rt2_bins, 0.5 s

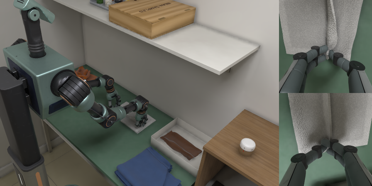R 601 -128 34, 19 14 -97, 98 0 19, 0, tips 0 -5 145, 12 -1 144, -12 8 147. L 603 127 34, 20 -14 -97, -98 0 -20, 1, tips 0 13 146, 12 -3 147, -12 -6 146. Base. Camera -386 -1032 1243, 59 56 -58, 71 -71 4

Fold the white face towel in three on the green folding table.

0 129 128 126 128 130 128 255 128 128 128 128 128 128 128 128 128 121 128 126 128 136 128 255 128 128 128 128 128 128 128 128 128 128 128 128
